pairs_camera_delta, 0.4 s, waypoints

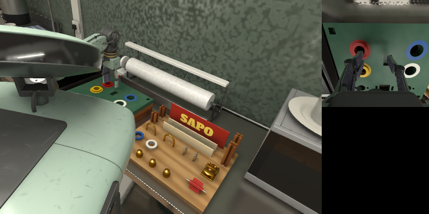R -261 -133 1105, -11 79 60, 79 44 -43, 63. Base. Camera 704, 11 -80 -59

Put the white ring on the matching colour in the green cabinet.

position x=+80 y=+79 z=-89 rotation rx=-0.3 ry=+0.1 rz=-0.1
